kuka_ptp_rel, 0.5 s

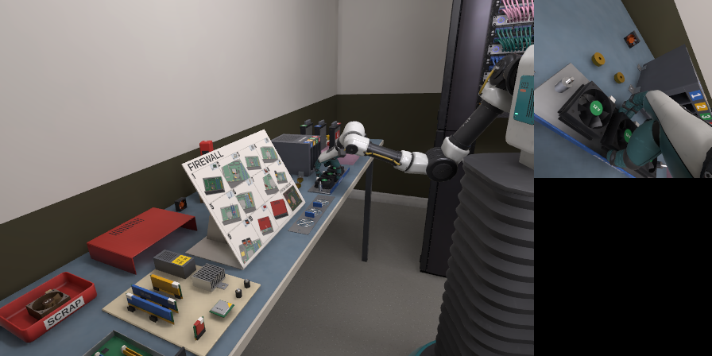R joints 22 14 90 -11 -78 11, 530 -396 28, -8 -26 -96, 95 -32 1, 62, tips 14 9 125, 24 86 126, 6 86 126, -10 43 56, -22 41 51. Torso joints 395. Base. Camera 563 854 479, 17 -92 -34, -99 -16 -6

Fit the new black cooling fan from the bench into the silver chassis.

PTP_REL {A1 -0.03, A2 0.12, A3 0.38, A4 0.13, A5 -0.33, A6 -0.05}
GRIP(73.9)
SET_thumb({thumb_x 1.1, thumb_y -4.1, thumb_z -0.3})
SET_index({index_x 0.1, index_y 1.2, index_z 0.0})
SET_middle({middle_x 0.0, middle_y 1.2, middle_z 0.0})
SET_ring({ring_x 0.1, ring_y -3.2, ring_z 6.5})
SET_little({little_x 0.5, little_y -1.7, little_z 5.7})
